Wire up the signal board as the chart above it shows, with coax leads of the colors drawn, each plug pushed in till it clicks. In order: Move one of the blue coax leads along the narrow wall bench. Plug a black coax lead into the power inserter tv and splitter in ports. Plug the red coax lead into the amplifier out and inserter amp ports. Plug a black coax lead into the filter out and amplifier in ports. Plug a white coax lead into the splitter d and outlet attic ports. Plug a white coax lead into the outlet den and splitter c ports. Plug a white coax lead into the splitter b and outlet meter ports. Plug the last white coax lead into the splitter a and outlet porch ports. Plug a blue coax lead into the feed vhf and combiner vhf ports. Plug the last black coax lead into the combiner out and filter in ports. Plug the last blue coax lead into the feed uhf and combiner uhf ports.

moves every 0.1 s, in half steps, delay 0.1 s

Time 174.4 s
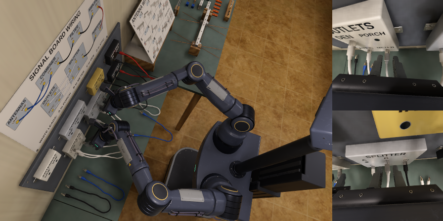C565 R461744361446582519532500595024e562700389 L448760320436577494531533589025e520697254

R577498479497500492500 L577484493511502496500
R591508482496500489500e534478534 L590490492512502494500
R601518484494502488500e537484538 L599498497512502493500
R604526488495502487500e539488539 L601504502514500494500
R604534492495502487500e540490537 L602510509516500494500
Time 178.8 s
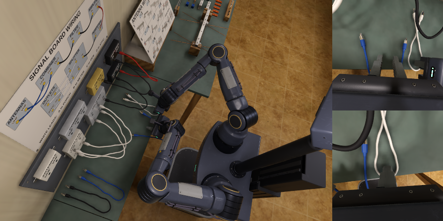C565 R529794379481598507537500593000e596708423 L518781352452581535537482591025e519703265

R530502501
R541498502499500497500
R547500503e531494510
R549502504498500495500e531498510
R547508503497500492500e525498508
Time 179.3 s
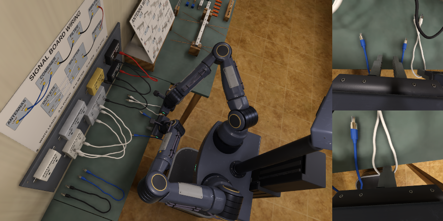C565 R538795380483598507537500593000e601707424 L518781352452581535537482591025e519702266

R547512503495500491500e523500507
R547514503496500489500e522504509
R547514503496500489500e521508508 L502500496
R548516501495500487500
R546516502494500488500
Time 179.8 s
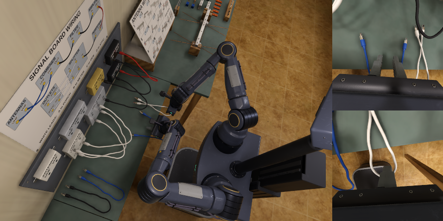C565 R550799381492600503537500593000e608707427 L518781352452581535537482591025e519703265

R546516502496500489500
R547514503497500488500 L501498498
R546512502497500488500
R539508501496500489500
R528502502496500494500e514506502
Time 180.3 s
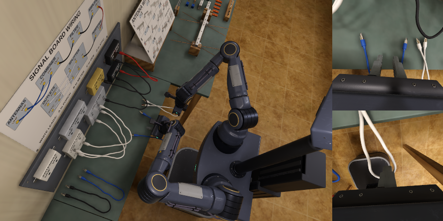C565 R562803382503600499537500593000e613708428 L518781352452581535537482591025e519703265

R505496504e509508504
R486490506e497504501
R484472506
R488452503
R486440502501500503500
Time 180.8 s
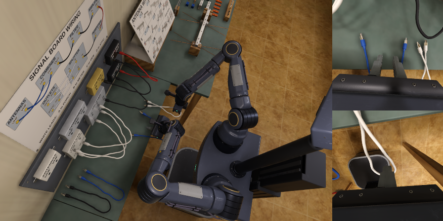C565 R561797384504600498537500593000e615705428 L518781352452581535537482591025e519702265

R477440502502496505500
R468456502503494512500e505482494
R458472504504490520500e504496497
R449488504506488525500e501506503
R440494504507486528500
